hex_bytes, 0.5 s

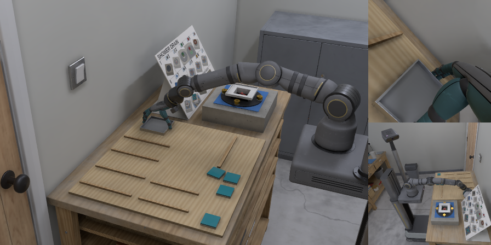R -92 926 1574, -4 100 1, -93 -4 37, 81, tips 13 -18 99, 18 95 101, 4 95 102. Base. Camera 947, 1 50 86, 100 -2 0

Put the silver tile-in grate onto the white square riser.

7FD7F96E980A80081C0007F77EC7FD8097EF806800800800800800800
